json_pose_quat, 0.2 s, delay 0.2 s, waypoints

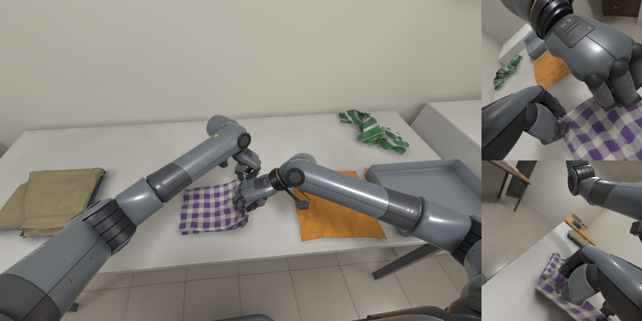R 443 -66 898, 2 21 -98, 3 98 21, 1, tips 17 42 121, 25 60 124, 6 59 124, -13 56 122. L 560 -72 897, 1 22 -98, 3 98 22, 0, tips 17 -41 122, 24 -57 124, 6 -58 124, -13 -52 121. Base. Head -7 49. Camera 128 -9 1488, 66 -8 -75, -12 -99 0
{"right": {"position": [0.443, -0.066, 0.898], "rotation": [0.006, 0.016, 0.994, 0.104], "gripper": 0.001, "thumb": [0.017, 0.042, 0.121], "index": [0.025, 0.060, 0.124], "middle": [0.006, 0.059, 0.124], "ring": [-0.013, 0.056, 0.122]}, "left": {"position": [0.560, -0.072, 0.897], "rotation": [0.002, 0.015, 0.994, 0.109], "gripper": 0.000, "thumb": [0.017, -0.041, 0.122], "index": [0.024, -0.057, 0.124], "middle": [0.006, -0.058, 0.124], "ring": [-0.013, -0.052, 0.121]}, "base": [0.000, 0.000, 0.000], "head": [-0.119, 0.849]}

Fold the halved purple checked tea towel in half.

{"right": {"position": [0.442, -0.100, 0.868], "gripper": 0.000, "thumb": [0.020, 0.061, 0.112], "index": [0.024, 0.045, 0.119], "middle": [0.006, 0.052, 0.121], "ring": [-0.013, 0.054, 0.121]}, "left": {"position": [0.560, -0.106, 0.868], "rotation": [0.003, 0.014, 0.994, 0.110], "thumb": [0.020, -0.064, 0.112], "index": [0.023, -0.041, 0.117], "middle": [0.006, -0.051, 0.121], "ring": [-0.013, -0.053, 0.121]}, "head": [-0.123, 0.849]}
